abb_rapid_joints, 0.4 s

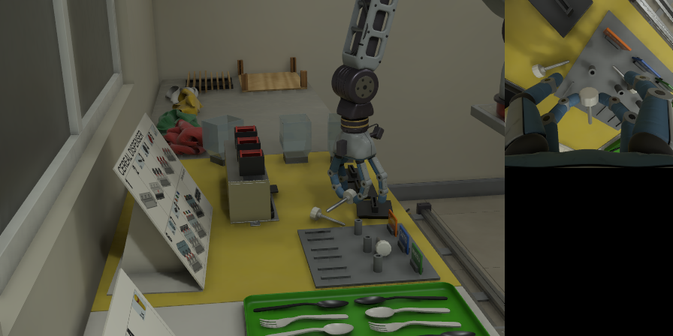R joints -15 45 119 -6 18 -107, 669 110 108, -2 -4 -100, -61 79 -2, 90, tips 18 -46 146, 18 60 147, -18 21 146, -18 -22 146. Torso joints 517. Base. Camera 973 1463 649, -5 -94 -33, -100 7 -4
MoveAbsJ [-14.7,44.9,119.2,-5.8,17.7,-107.3], vmax, fine, tool0;
g_MoveTo 90.3;
Set_thumb [18.4,-45.9,146.5];
Set_index [18.4,60.4,146.5];
Set_middle [-18.4,21.1,145.5];
Set_ring [-18.4,-21.5,145.6];
Set_torso [517.1];
Set_base [0.0,0.0,0.0];

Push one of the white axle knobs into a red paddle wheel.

MoveAbsJ [0.5,42.3,121.0,-6.5,16.1,-109.9], vmax, fine, tool0;
g_MoveTo 90.5;
Set_thumb [18.4,-45.8,146.2];
Set_index [18.4,60.5,146.4];
Set_middle [-18.4,9.6,141.7];
Set_ring [-18.4,-9.9,141.8];
Set_base [0.0,-0.2,0.0];
